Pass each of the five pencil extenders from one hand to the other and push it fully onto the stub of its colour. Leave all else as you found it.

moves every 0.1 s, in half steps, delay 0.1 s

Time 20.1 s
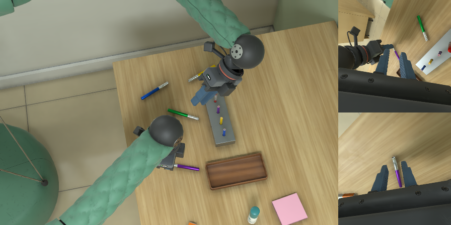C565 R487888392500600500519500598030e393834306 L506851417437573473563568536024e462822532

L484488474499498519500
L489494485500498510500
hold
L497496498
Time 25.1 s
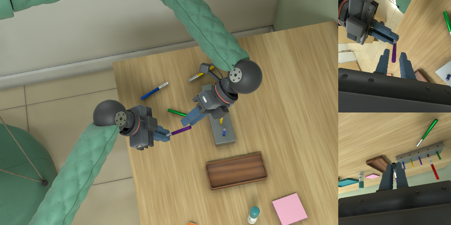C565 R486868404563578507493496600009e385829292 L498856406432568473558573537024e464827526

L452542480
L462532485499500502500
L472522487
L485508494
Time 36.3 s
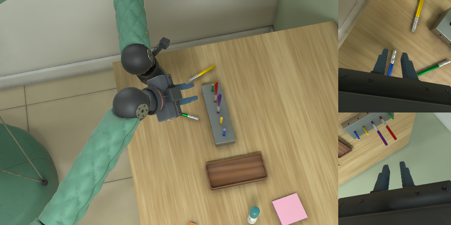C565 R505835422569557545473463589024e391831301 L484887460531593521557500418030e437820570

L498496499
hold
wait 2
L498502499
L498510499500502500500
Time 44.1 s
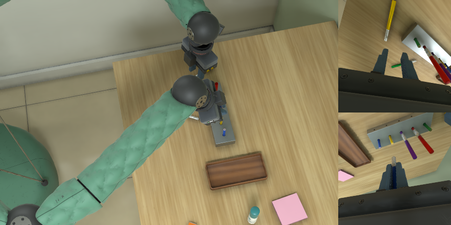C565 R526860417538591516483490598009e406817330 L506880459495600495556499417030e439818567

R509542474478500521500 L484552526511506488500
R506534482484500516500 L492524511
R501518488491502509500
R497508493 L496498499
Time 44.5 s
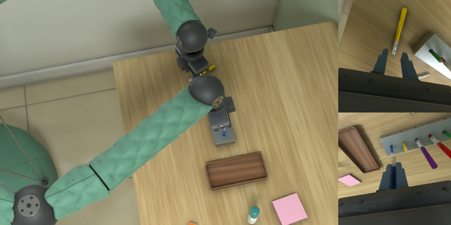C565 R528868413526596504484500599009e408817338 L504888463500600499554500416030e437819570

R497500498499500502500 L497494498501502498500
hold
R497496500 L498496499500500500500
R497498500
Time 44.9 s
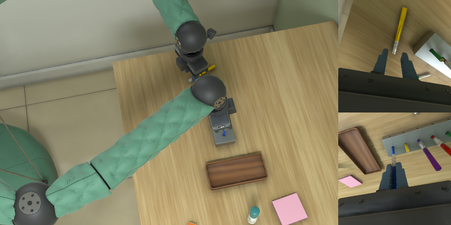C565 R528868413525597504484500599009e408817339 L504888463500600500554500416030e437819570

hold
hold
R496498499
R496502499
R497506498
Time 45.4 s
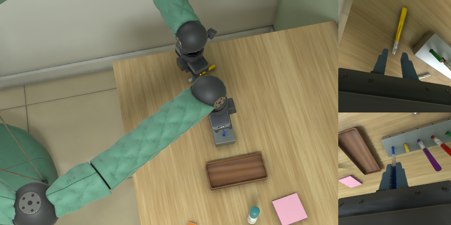C565 R528869413525597504484500599009e408818339 L504888463500600500554500416030e437819570

R498506499
R497506500
R497506500
R496506499
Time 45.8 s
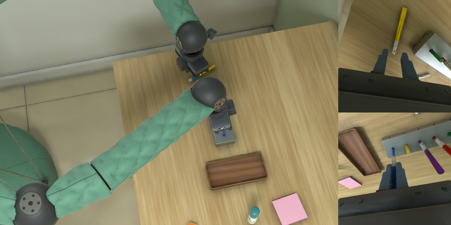C565 R528871413525597504484500599009e408819339 L504888463500600500554500416030e437819570

R496506499
R497508498
R498508499
R498508499
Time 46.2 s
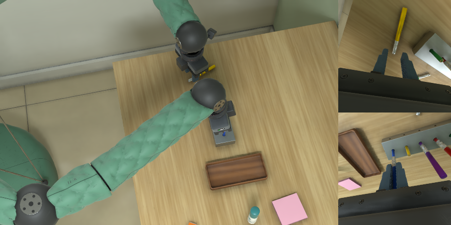C565 R528873413525597504484500599009e408820339 L504888463500600500554500416030e437819570

R498508499
R498510499
R498512499
R498510499
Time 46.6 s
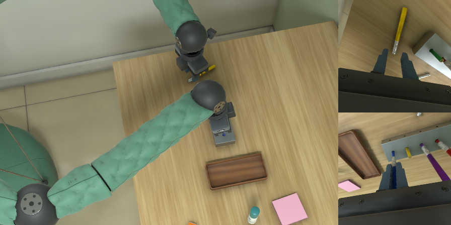C565 R528875413525597504484500599009e408821340 L504888463500600500554500416030e437819569

R498512499
R498514499
R498518499
R498516499
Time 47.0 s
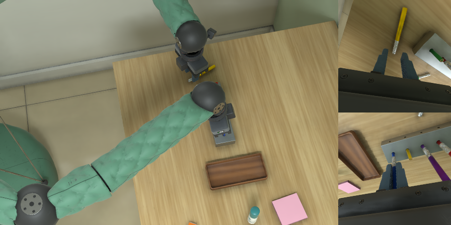C565 R528878413525597504484500599009e408822340 L504888463500600500554500416030e437819569

R498514499
R498518499
hold
R498498499500500500500
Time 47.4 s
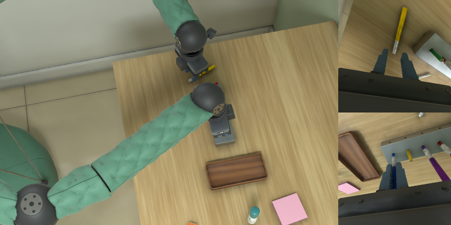C565 R528878413526597504484500599009e408822340 L504887463500600500554500416030e437819569

hold
hold
hold
hold
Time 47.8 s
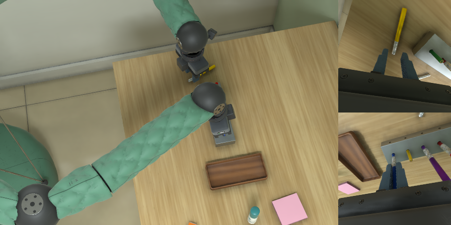C565 R528878413525597504484500599009e408822340 L505888463500600500554500416030e437819569

hold
L497498500
L497502500
R498496499 L498508499
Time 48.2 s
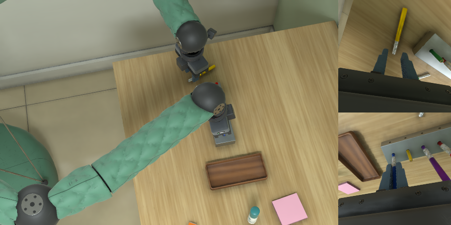C565 R528878413525597504484500599009e408822340 L504888463500600500554500416030e437819570

L498518499
L497526498
L496526499
L497520500
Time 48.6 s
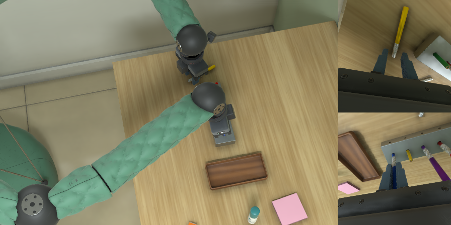C565 R528878413525597504484500599009e408822340 L504893463500600500554500416030e437821569

L500510500
L498502499
hold
R498498499501500498511 L497496500500500500470
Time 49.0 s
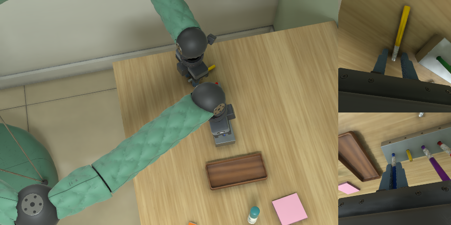C565 R528878413525597504484500599009e408822340 L504895463500600500554500416030e437821569

hold
L498496499
R497496500498500499500
R496494499
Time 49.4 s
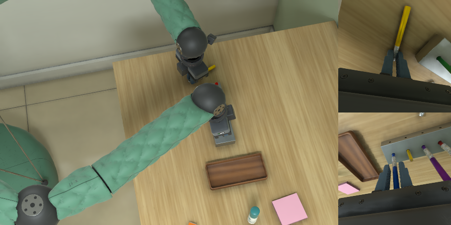C565 R528878413526597504484500599020e408822339 L504895463500600500554500416009e437821569

hold
hold
hold
R493480500 L498486499
R487462498500500500504 L497472498501502498500
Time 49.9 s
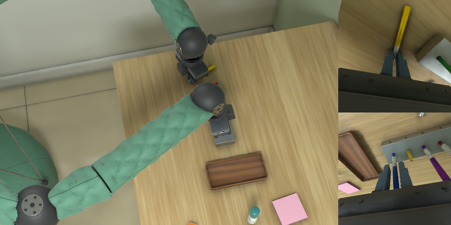C565 R528877413526597504484500599020e408822339 L505895463500600500554500416009e437821569

R481434496 L494460488500510493500
R474418496502500501500 L489458477502518487500
R469420495507498507500 L485462467504526484500
R467436494512498514500 L484468461505530479500
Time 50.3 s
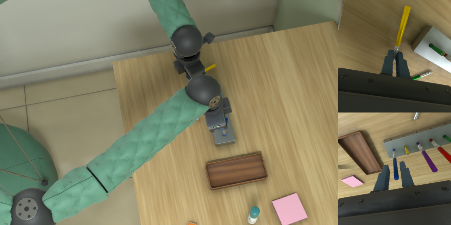C565 R522861412523597507483497599024e407814334 L502886458510600501540497409009e438820569

R465460494518496523500 L484472457504532478500
R465472494523496529500 L486472458504532478500
R462478495527494532500 L484472457504534478500
R462476495527494532500 L483470458505534476500
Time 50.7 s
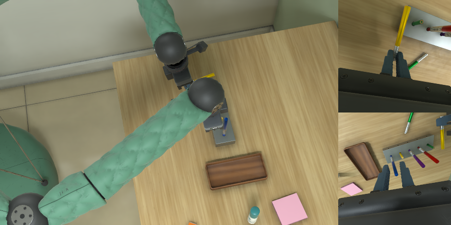C565 R517856411505597522483480596024e406816332 L500882450524597500520495402009e439820567

R460474494525496530500 L482468457505532476500e514494483
R460474494525496530500 L483468456504532478500
R460474494525494530500 L484470454504534478500
R462474495525494530500 L483472456504534478500
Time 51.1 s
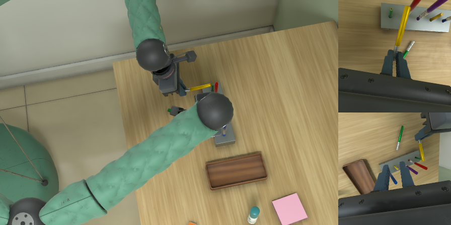C565 R509851410484591539486459590024e406820331 L497876441539592495495497400009e441818565

R462472495527494532500 L483470456504534478500
R463474493525496530500 L481470454504532478500
R470476493520496524500 L481468454505532476500
R478484496513496517500 L481468454505532476500
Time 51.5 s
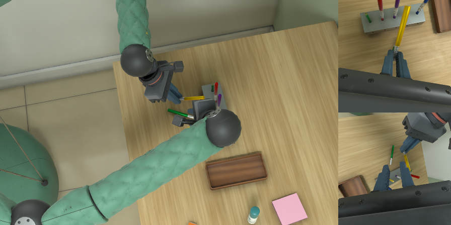C565 R502846409465577553493442581024e406825331 L494870432551585487471502404009e443819563

R486490499506498509500 L481468454504534478500
R493494500502500504500 L483472458502532480500
L485476467502524484500
L489484477501516488500
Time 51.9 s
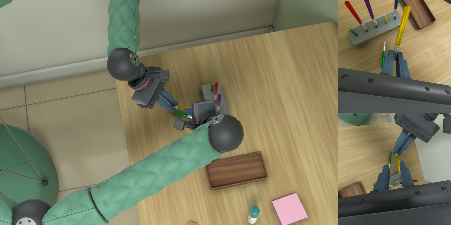C565 R501845409461574555495439579024e406826332 L490865423559577477452510413009e444819561

L494490488
L496494495500504497500
L497494498
hold
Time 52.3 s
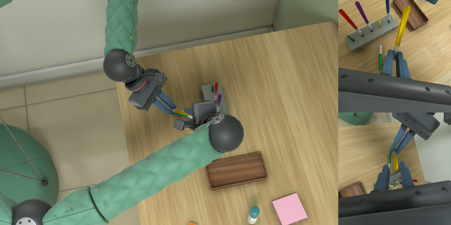C565 R501845409461574555495439579024e406826332 L490864422560575474449511415009e444819561

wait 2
R491506506
R485518514
R480532525
R474540533
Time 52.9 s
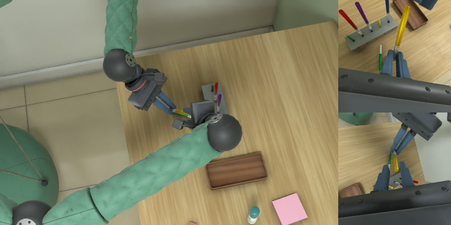C565 R500848411461574555495439579024e405829331 L490864422560575474449511415009e444819561

R470546538
R469546537
R475536528
R483524520
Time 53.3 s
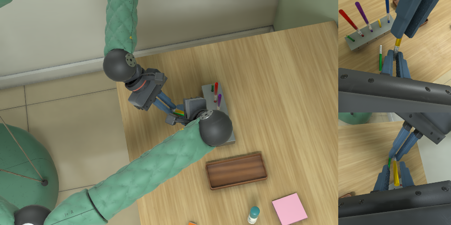C565 R494858418461574555495439579024e404837330 L490864422560575474449511415009e444819561

R490510510
hold
hold
R497496498498500499476
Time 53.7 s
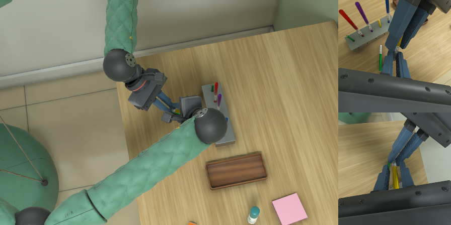C565 R493861420461574555495439579024e403838331 L490864422560575474449511415009e445819561

hold
R496496499500500500500
R497496500
hold
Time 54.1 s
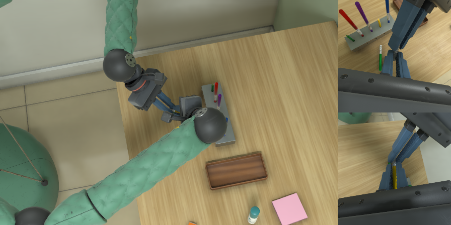C565 R493861420461574554495440580009e403838331 L490864422560575474449511415009e445819561

L498496499501500498500
hold
hold
R496496499 L496496499500500500515
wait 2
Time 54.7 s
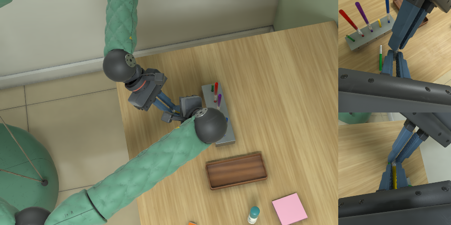C565 R493861420461574554495440580009e403838331 L490864422560575474449512415009e445819561

L498498499
hold
hold
hold
hold
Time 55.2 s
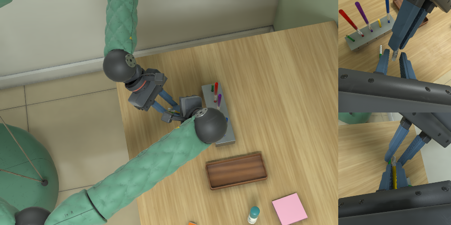C565 R493861420461574554495440580009e403838331 L490864422560575474449512415024e445819561

L493490500
L486482502
R503498500498500496500 L479462509497496500500
R514500501493500490500 L472438512494490501500
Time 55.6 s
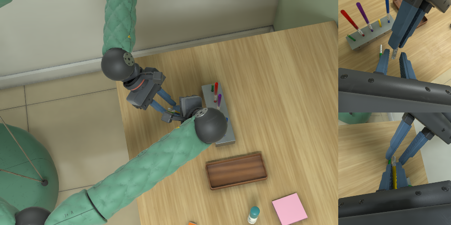C565 R493861420462575554495440580009e404838331 L488861423561575474450511414024e444818562

R525502503487498481500 L471416513492482501500
R536504504483498473500 L473400513487474501500e504474495
R545506503481498469500 L477392511483468503500e509470491
R548506502479498468500 L479390512482468502500
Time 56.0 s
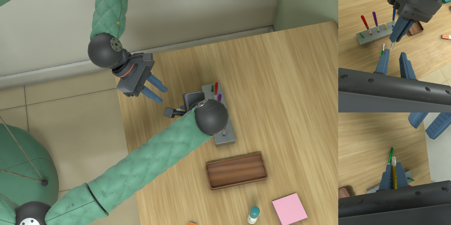C565 R501862421475586544484451586009e406831334 L483841426564574478466502406024e444812562

R546506501478498469500 L479396512483468503500
R546504504479498468500 L479390512482468502500
R546504504479498468500 L480396510484468501500
R546504501479498468500 L481410509487472501500
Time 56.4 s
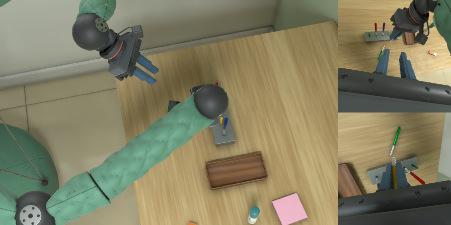C565 R511865422494595530474469592009e408824337 L479820429567572484488489401024e446807559

R549502501477498466500 L484432506490480500500
R548502502479498468500 L490462503494490501500
R544504504479498470500 L496484502497496500500
R539508504483498473500
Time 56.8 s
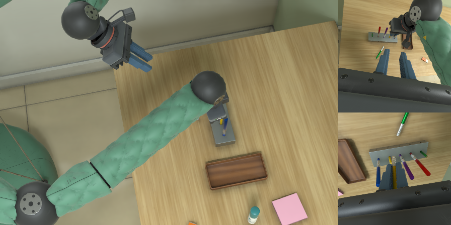C565 R522866422515598515468491594009e409818342 L477811430568572487497484401024e448804557

R527510500488498479500
R511508498494500488500
R501506498 L495496496
R498500499498500499500
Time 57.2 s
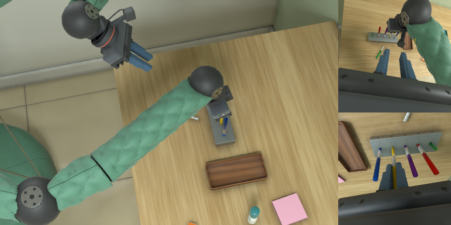C565 R526868422525597509467500594009e409818343 L477811430568572487497484401024e448804556

R497498500
hold
hold
hold
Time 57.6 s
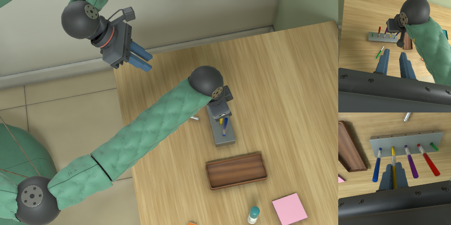C565 R526869422525597508467500594009e409817343 L477811430568572487497484401024e448804557

hold
R497500500
R497504500
R497506500
R497506500
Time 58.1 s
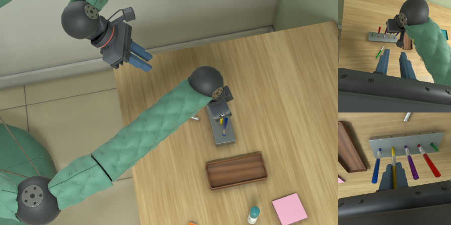C565 R526870423524597508467500594009e409818343 L477811430568572487497484401024e448804557

R496506499
R496506499
R497506498
R498508499
